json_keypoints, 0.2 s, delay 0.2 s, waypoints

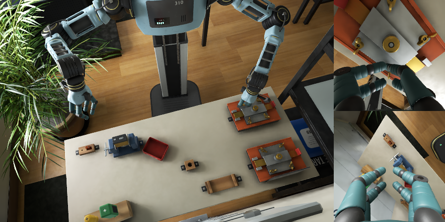R 491 -394 330, 31 -12 -94, -75 58 -32, 14, tips 19 -15 131, 19 15 131, -19 15 131, -19 -15 131. L 412 336 61, 0 0 -100, 77 -64 0, 0, tips 1 -5 130, 19 -13 105, -19 -13 105, -19 13 105. Base. Camera 925 -54 1138, -44 -2 -90, 11 99 -7
{"right": {"points": [453.8, -378.9, 443.5, 503.4, -403.3, 335.6, 478.0, -383.9, 324.8], "thumb": [19.0, -14.9, 131.1], "index": [18.6, 15.1, 131.3], "middle": [-18.6, 15.0, 131.0], "ring": [-18.6, -15.0, 131.0]}, "left": {"points": [412.2, 336.9, 180.6, 419.6, 330.1, 60.6, 404.3, 342.9, 60.6], "thumb": [1.3, -4.9, 130.4], "index": [18.6, -12.7, 105.5], "middle": [-18.6, -13.0, 105.2], "ring": [-18.6, 12.7, 105.4]}, "base": [0.0, 0.0, 0.000]}

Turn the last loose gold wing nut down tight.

{"right": {"points": [455.1, -378.4, 442.4, 504.8, -403.0, 334.7, 479.2, -383.4, 323.8], "thumb": [19.0, -14.7, 131.1], "index": [18.6, 15.9, 130.9], "middle": [-18.6, 14.9, 131.0], "ring": [-18.6, -15.3, 130.7]}, "left": {"points": [388.5, 308.4, 180.6, 396.5, 302.4, 60.6, 381.2, 315.2, 60.6], "thumb": [1.0, -1.2, 131.8], "index": [18.6, -13.3, 105.6], "middle": [-18.6, -13.0, 106.0], "ring": [-18.6, 13.1, 106.1]}, "base": [0.2, 0.2, 0.000]}
